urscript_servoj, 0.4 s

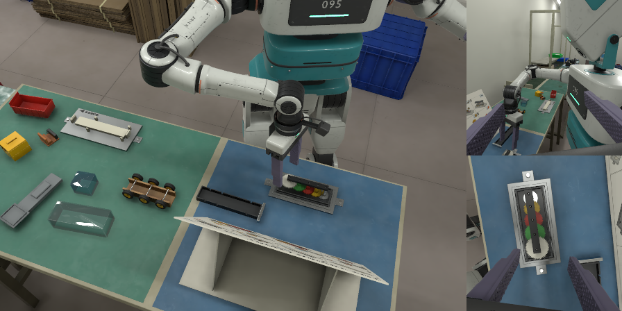R joints 86 39 -96 114 -99 79 25, 414 -118 94, 6 7 -100, 78 -63 1, 78. L joints 26 56 24 110 -29 94 -22, 288 245 482, -10 -99 -9, -98 8 20, 128. Torso joints 378. Camera 1033 -309 982, -61 5 -79, 7 100 1
servoj([1.5062, 0.6744, -1.6671, 1.9873, -1.7194, 1.3859, 0.4390]) # right
rq_move(101) # right
servoj([0.4562, 0.9811, 0.4181, 1.9117, -0.5042, 1.6392, -0.3882]) # left
rq_move(0) # left
set_torso([0.378])

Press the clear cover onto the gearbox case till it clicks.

servoj([1.4883, 0.9148, -1.6591, 2.1066, -1.7638, 1.3798, 0.6314]) # right
